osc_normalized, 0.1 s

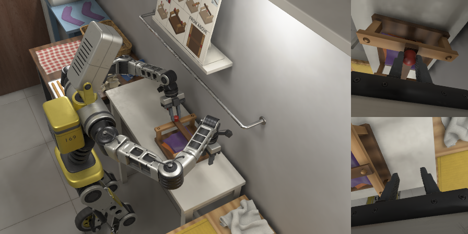R 428 -357 162, 0 0 -100, -2 -100 0, 46. L 448 -47 130, 0 -35 -94, 100 -1 1, 25. Base. Camera -246 -1232 1485, 36 61 -70, 87 -49 1

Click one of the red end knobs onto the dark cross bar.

[0.000, 0.000, 0.000, 0.000, 0.000, 0.000, 0.16, 0.005, 0.004, -0.001, -0.002, 0.003, 0.000, 0.17, 0.000, 0.000, 0.000]
